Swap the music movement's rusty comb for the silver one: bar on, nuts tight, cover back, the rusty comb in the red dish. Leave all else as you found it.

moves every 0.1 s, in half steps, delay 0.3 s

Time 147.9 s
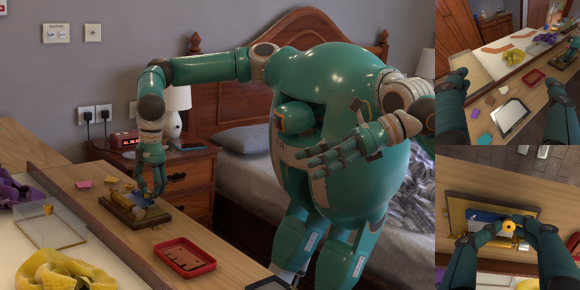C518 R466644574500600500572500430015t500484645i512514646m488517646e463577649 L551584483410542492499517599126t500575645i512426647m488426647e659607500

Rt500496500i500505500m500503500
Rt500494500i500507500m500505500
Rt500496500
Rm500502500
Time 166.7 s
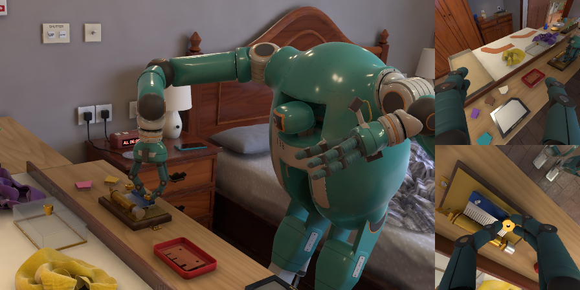C518 R466643574500600500595500469014t500483645i512513646m488516646e463577648 L551584483410542492499517599126t500575645i512426647m488426647e659607501

R499502498498574501500t500498500i500502500m500502500
R499502498498526501500t500497500i500503500m500503500
R499502498500504500500t500497500i500504500m500504500
Rt500494500i500509500m500505500
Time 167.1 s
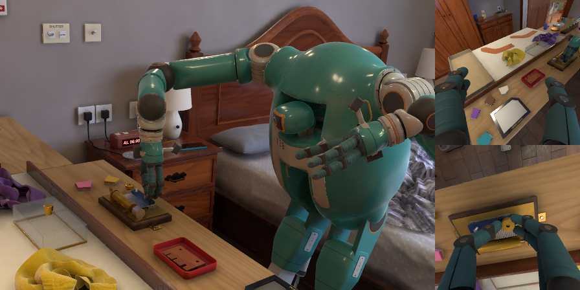C518 R467643574500600500542500409017t500482645i512514647m488517647e464580648 L551584483410542492499517599126t500575645i512426647m488426647e659607500

R500500500
R500498500500496500500t500498500
R500498500500460500500i500502500
R498496501500414500500
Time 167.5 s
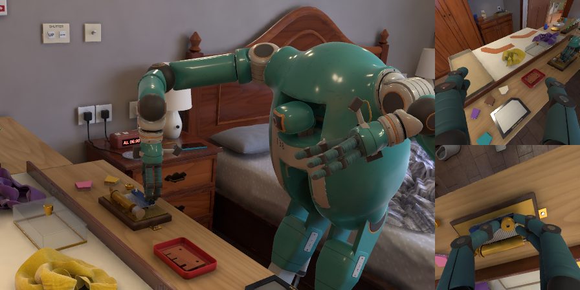C518 R466644574500600500537500407026t500477645i512520647m488522647e464580648 L551584483410542492499517599126t500575645i512426647m488426647e659607500

R498496499500388500500e496482499
R499496498498382501500
R500496500499382502500
R499496498501382502500
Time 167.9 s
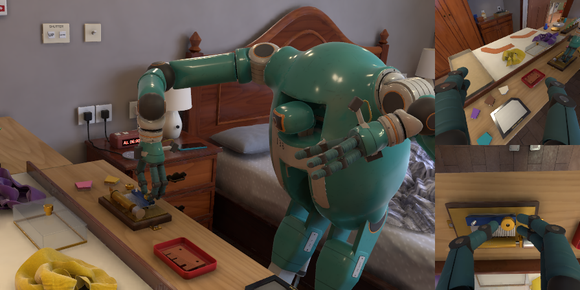C518 R466643574500600500572500431030t500476645i512523647m488523647e464579648 L551584483410542492499517599126t500575645i512426647m488426647e659607500

R501500498501382502500
R501500498500382500500
R500500500500382500500
R500500500501384502500
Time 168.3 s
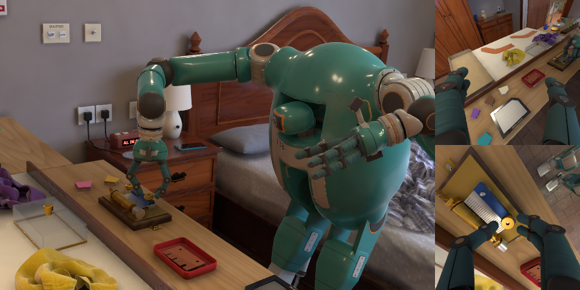C518 R466642573500600500599500514030t500476645i512523647m488523647e463576648 L551583483410542492499517599126t500575645i512426647m488426647e659607500

R502500499499384502500e499486498
R502500499499382502500
R502500499501382502500
R502502499500382500500
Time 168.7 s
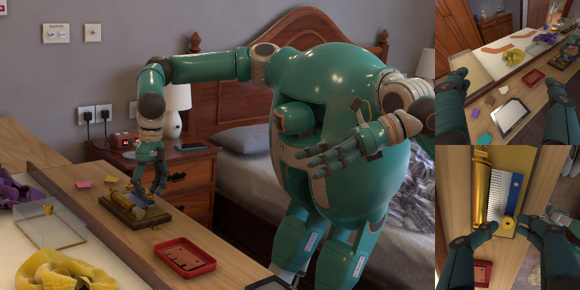C518 R466642573500600500552500586030t500476645i512523647m488523647e463575647 L551584483410542492499517599126t500575645i512426647m488426647e659607500

R500500500500382500500
R501500502501382502500
R502500501499382502500
R500500500498382501500
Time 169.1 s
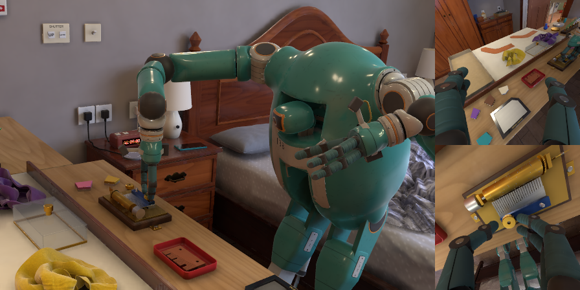C518 R467642573500600500465500594030t500476645i512523647m488523647e463573647 L551584483410542492499517599126t500575645i512426647m488426647e659607501

R500500500500382500500
R501500502501382502500
R501500502501382502500e498488499
R499500502501382502500
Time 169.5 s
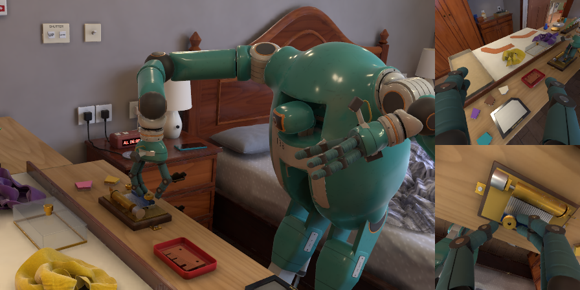C518 R467642573500600500405500531030t500476645i512523647m488523647e462572647 L551584483410542492499517599126t500575645i512426647m488426647e659607501

R498502501500384500500
R500502500498382501500t500502500i500497500m500497500
R500504500499382502500t500505500i500495500m500494500
R498504501501386502500i500495500
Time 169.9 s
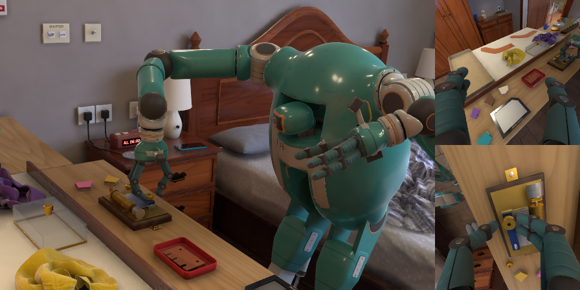C518 R467642574500600500416500445030t500476645i512523647m488523647e462570647 L551584483410542492499517599126t500575645i512426647m488426647e659608500

R500502500500422500500t500505500i500495500m500494500
R500502500500470500500t500505500i500495500m500494500
R500500500500494500500t500499500i500495500m500499500
R500500500t500499500i500495500
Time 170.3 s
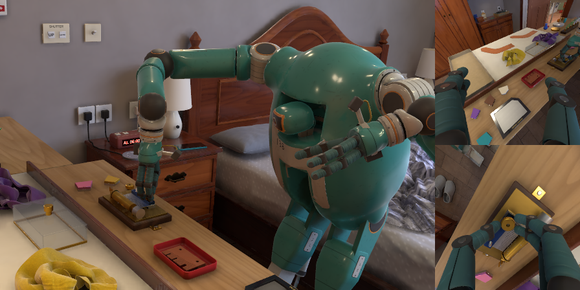C518 R467643574500600500485500401021t500480645i512519647m488518647e462570647 L551584483410542492499517599126t500575645i512426647m488426647e659607500

R500502500500504500500i500495500
R500502500500540500500t500502499i500499499m500497499
R502500501502586499500t500507498i500496498m500494498e501498498
R501500502501610498500t500512496i500494497m500490497
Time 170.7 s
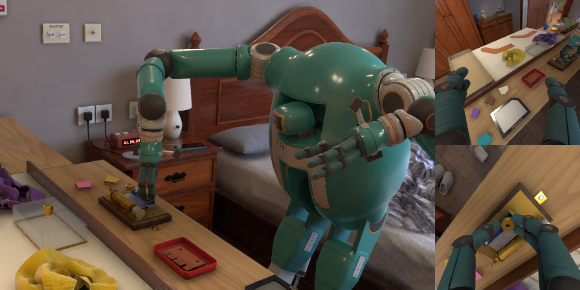C518 R467643574500600500491500400019t500480646i512514647m488518647e462570647 L551584483410542492499517599126t500575645i512426647m488426647e659607500

R500500500499616498500t500513495i500491496m500487495
R500504500499618498500
R501502502502618499500i500492497m500486495
R501504502502618499500t500505498i500496499m500489496
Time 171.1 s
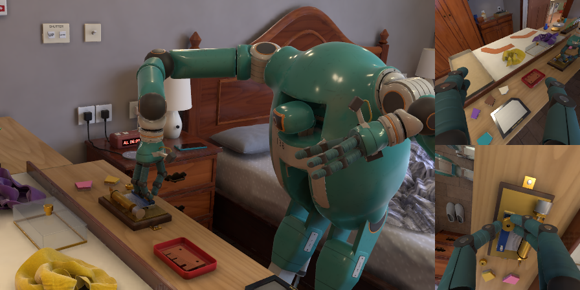C518 R467643573500600500433500425014t500483645i512512646m488517647e462570647 L551584483410542492499517599126t500575645i512426647m488426647e659607500

R501504502501618498500t500502500i500497499m500490497
R501504504499618498500t500500501i500499500m500492498e501504502
R503506503501616498500
R503506503501616498500
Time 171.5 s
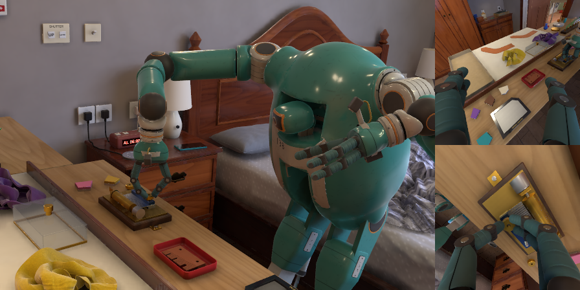C518 R467643573500600500400500505010t500486643i512511645m488517647e462571647 L551584482410542492499517599126t500575645i512426647m488426647e659607501

R505506503501616498500
R505506503501616498500
R506506500499616498500
R506506500499618498500
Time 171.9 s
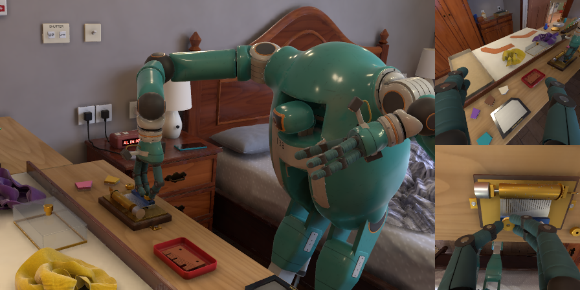C518 R466643573500600500441500581012t500485645i512511645m488516647e463572647 L551584483410542492499517599126t500575645i512426647m488426647e659607501

R506506500499614496500e500506500
R506506498501576496500
R507506496501530498500
R507506496
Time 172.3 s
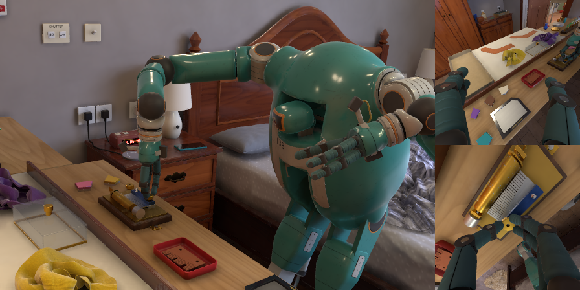C518 R466643573499600500525501597012t500485645i512511645m488516647e463574648 L551584483410542492499517599126t500575645i512426647m488426647e659607501

hold
Rm500494498
Rt500501500i500500501m500498499
Rt500499500i500501500m500501500
Rt500498500i500502500m500502500
Rt500496500i500504500m500503500
Rt500495500i500505500m500504500
Rt500492501i500511501m500506500
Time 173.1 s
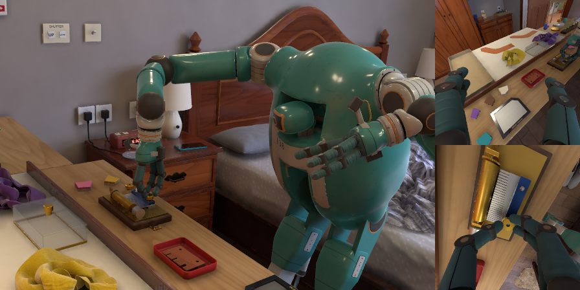C518 R466643573500600500548500588013t500484645i512511645m488517647e463574647 L551584483410542492499517599126t500575645i512426647m488426647e659607500

Rt500493501i500513502
Rt500497501i500512502m500503500
Ri500505501
Ri500499500
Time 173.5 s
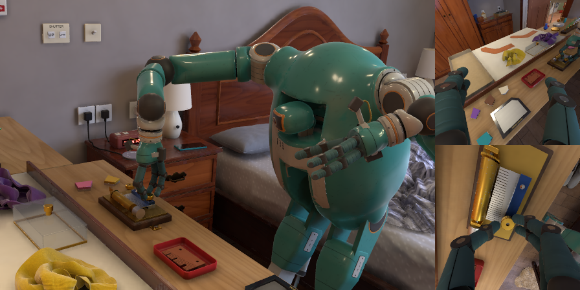C518 R466643573500600500548500588025t500477645i512518645m488522647e463575647 L551584483410542492499517599126t500575645i512426647m488426647e659607500

hold
Ri500498500
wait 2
R500500500500452500500t500506500i500495500m500494500
R500500500499410502500
R500500500499434502500t500506500i500495500m500494500
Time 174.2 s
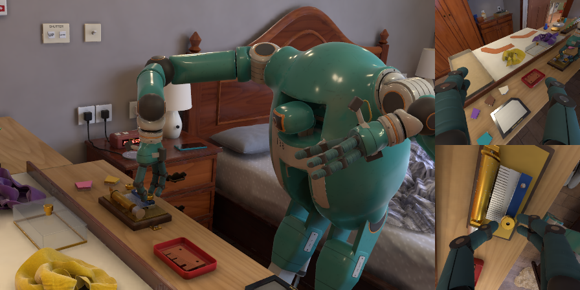C518 R466643573500600500547500588030t500476646i512523647m488524647e463575647 L551583483410542492499517599126t500575645i512426647m488426647e659607500

Rt500506500i500495500m500494500
Rt500506500i500495500m500494500
Rt500501500i500497500m500494500
R500500500500508500500t500506497i500496498m500496498
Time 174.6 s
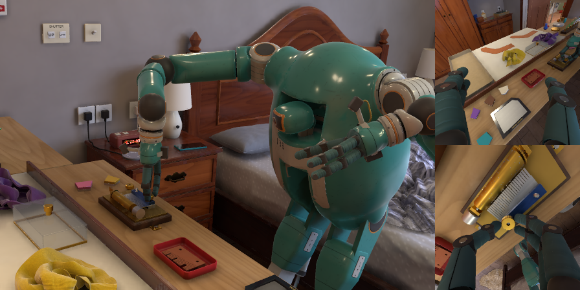C518 R466643573500600500507500600021t500481646i512519647m488519647e463574647 L551583483410542492499517599126t500575645i512426647m488426647e659607500

R500500500501544498500t500515493i500489495m500489495
R500500500501584498500t500524488i500482493m500483492
R498500501500602500500t500524488i500483493
R499500502500596500500t500523489i500483493
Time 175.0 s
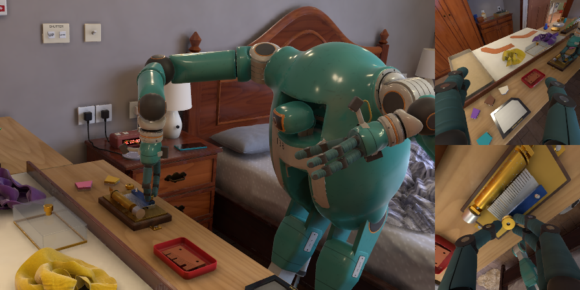C518 R467643573500600500508500600017t500482646i512518647m488515648e463574647 L551584483410542492499517599126t500575645i512426647m488426647e659607500

R499504504499560498500t500516493i500485494m500486494
R501506502501522498500t500515493i500485494
Rm500486494
Rt500516492i500484493m500485493
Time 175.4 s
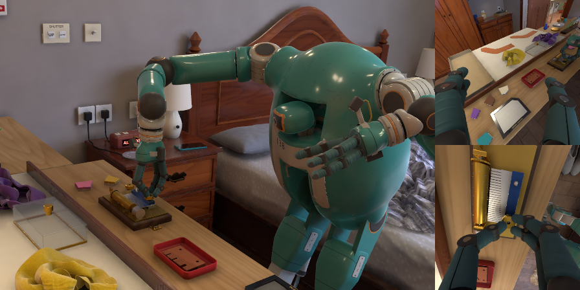C518 R466642573500600499563501578006t500490643i512515646m488512646e463576648 L551583483410542492499517599126t500575645i512426647m488426647e659607500

hold
Rt500509496i500489496m500491496
Rt500496500i500500499m500502499
Rt500486503i500507501m500510501
Rt500484503i500509501m500512501
Rt500483503i500510501m500512501
Rt500488502i500505500m500505500
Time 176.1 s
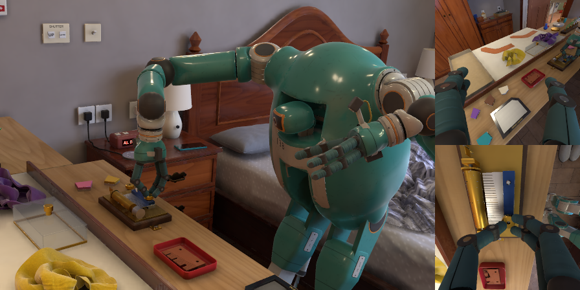C518 R466642573500600499576500565006t500490643i512515646m488512646e463576648 L551584483410542492499517599126t500575645i512426647m488426647e659607500

Rt500498500i500501500
Rt500502500
hold
hold
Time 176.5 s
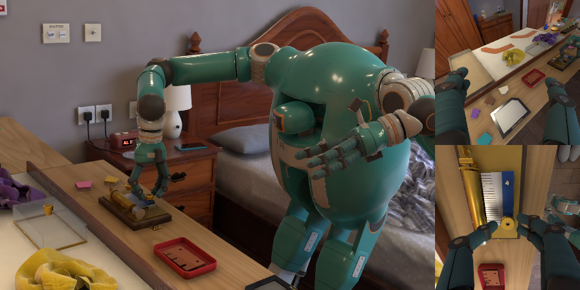C518 R466643573500600500576500565033t500473645i512524647m488524646e463576647 L551584483410542492499517599126t500575645i512426647m488426647e659607500

hold
R500500500501450502500t500501500
R500498500501402502500t500504500i500496500m500496500
R502502499498386501500t500505500i500495500e498486499
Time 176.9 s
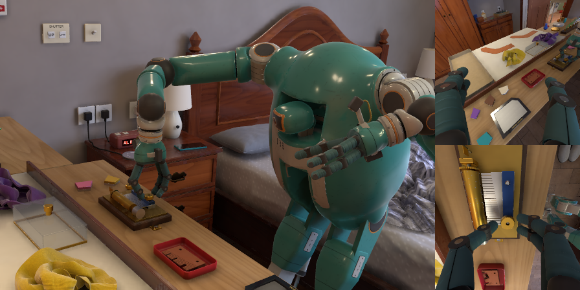C518 R466643573500600500575500566031t500475645i512523647m488524646e463576647 L551583483410542492499517599126t500575645i512426647m488426647e659607500

R502506499498394501500t500505500i500495500m500496500
R500506500501434502500t500505500i500495500m500496500
R500502500500476500500t500505500i500495500m500496500
R500500500t500505500i500495500m500496500
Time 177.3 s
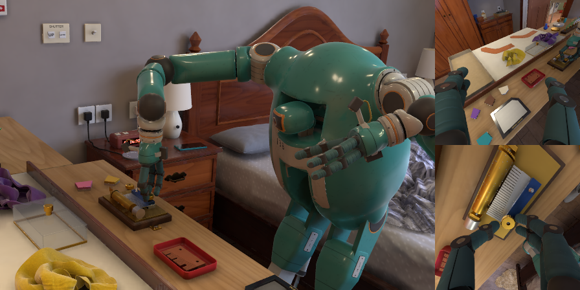C518 R467644573500600500517500599024t500479645i512520647m488521646e463574647 L551584483410542492499517599126t500575645i512426647m488426647e659607500

Rt500499500i500500499m500496501
R500500500500508500500i500500499m500496500
R500500500500546500500t500499499m500498500
R500500500500584500500t500511497i500491498m500495498
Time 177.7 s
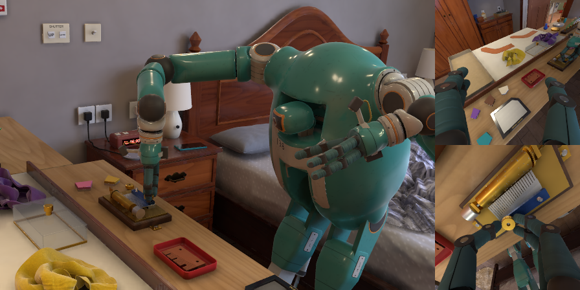C518 R467644573500600500497500600018t500482646i512518647m488517646e463574647 L551583483410542492499517599126t500575645i512426647m488426647e659607500

R498502501500600500500t500519493i500486496m500490496
R498502501501596498500t500524489i500482493m500485493
R499500502501562498500i500482493m500485493
R501500502500522500500t500524488i500480492m500484493
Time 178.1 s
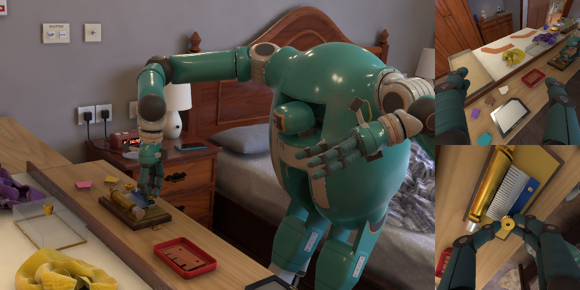C518 R466644573500600499539501592016t500482645i512517647m488515647e463575647 L551584483410542492499517599126t500575645i512426647m488426647e659607500

Rt500526487i500479491m500483492
R501500502500500500500
R501500502500506500500
R501500504500544500500
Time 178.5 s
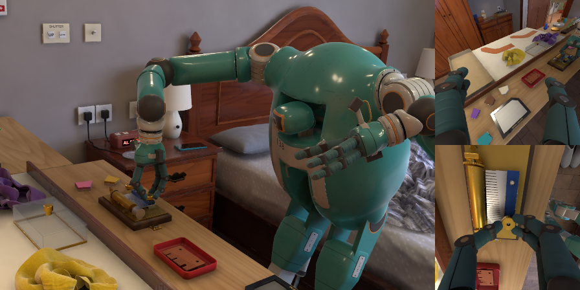C518 R466644573500600500570500571014t500484645i512516646m488514646e463576647 L551584483410542492499517599126t500575645i512426647m488426647e659607500

R501500504501584498500
R501500504501600498500
R501500504499596498500
R503500503500562500500
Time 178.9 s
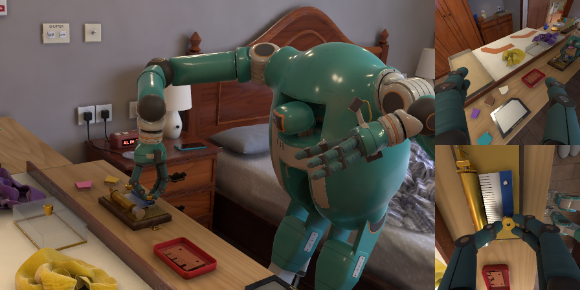C518 R466644573500600499585501553014t500484645i512516646m488514646e463576648 L551584483410542492499517599126t500575645i512426647m488426647e659607500

R503500503
hold
R503500503499500498500
hold
